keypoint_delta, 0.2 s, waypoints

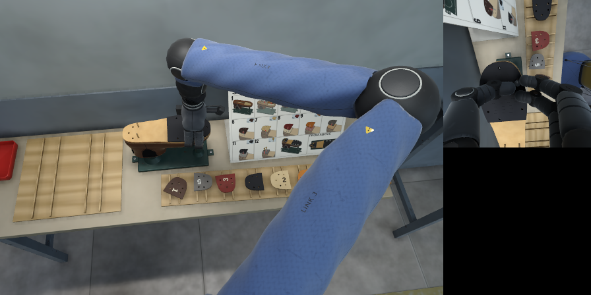R -62 912 514, 0 100 0, -6 0 -100, 2, tips 0 -14 159, 15 13 161, -15 7 159. Base. Camera 1898, 2 89 46, 100 -2 0

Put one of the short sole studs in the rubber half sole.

R500501500500500496500500505t500503499i500495498m500500500 B500500500
